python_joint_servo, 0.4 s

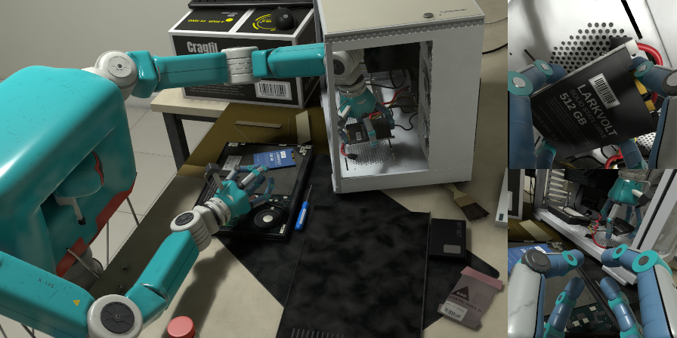R joints 64 7 -79 88 131 27 43, 408 248 96, 39 92 5, 82 -32 -48, 26, tips 0 -19 123, 20 0 123, 0 20 123, -20 0 124. L joints 56 59 -27 74 60 -96 48, 590 467 80, 19 8 -98, -82 -54 -21, 94, tips 0 49 123, 40 0 123, 0 -58 125, -28 0 121. Torso joints 276. Camera 906 -751 936, -37 72 -59, 92 36 -14
right.servo_j([1.110, 0.115, -1.387, 1.536, 2.287, 0.475, 0.751])
right.gripper.move(0.026)
right.move_thumb(0.000, -0.019, 0.123)
right.move_index(0.020, 0.000, 0.123)
right.move_middle(0.000, 0.020, 0.123)
right.move_ring(-0.020, 0.000, 0.124)
left.servo_j([0.982, 1.023, -0.469, 1.295, 1.049, -1.677, 0.833])
left.gripper.move(0.094)
left.move_thumb(0.000, 0.049, 0.123)
left.move_index(0.040, 0.000, 0.123)
left.move_middle(0.000, -0.058, 0.125)
left.move_ring(-0.028, 0.000, 0.121)
torso.move(0.276)

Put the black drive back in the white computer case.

right.servo_j([1.110, 0.115, -1.386, 1.536, 2.286, 0.474, 0.751])
right.move_index(0.021, 0.000, 0.123)
left.servo_j([1.246, 0.840, -0.555, 0.683, 0.992, -1.635, 0.643])
left.gripper.move(0.079)
left.move_thumb(0.000, 0.041, 0.123)
left.move_index(0.029, 0.003, 0.121)
left.move_middle(0.001, -0.049, 0.127)
left.move_ring(-0.024, 0.001, 0.120)
